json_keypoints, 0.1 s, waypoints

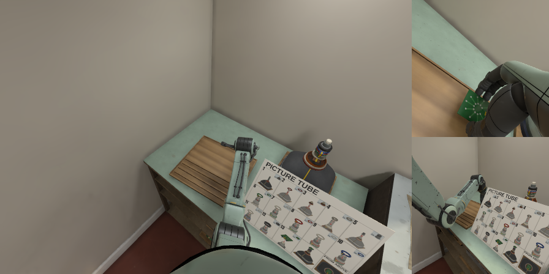R 724 104 66, 0 0 -100, 99 -13 0, 54, tips 19 19 148, 31 92 150, 8 92 150, -13 50 69. Base. Camera 102 34 848, 62 30 -72, 43 -90 0
{"arm": {"points": [724.1, 103.9, 185.8, 687.9, 108.6, 65.7, 761.1, 99.4, 65.9], "thumb": [19.4, 19.0, 148.4], "index": [30.9, 91.9, 150.1], "middle": [8.1, 92.1, 150.0], "ring": [-13.3, 49.6, 68.8]}, "base": [0.0, 0.0, 0.000]}

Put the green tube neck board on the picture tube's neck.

{"arm": {"points": [724.2, 104.0, 233.4, 695.1, 107.6, 113.3, 754.1, 100.3, 113.5], "thumb": [20.0, 27.8, 147.5], "index": [30.8, 87.3, 149.1], "middle": [7.9, 87.6, 149.2], "ring": [-14.3, 51.4, 67.6]}, "base": [0.2, 0.0, 0.000]}
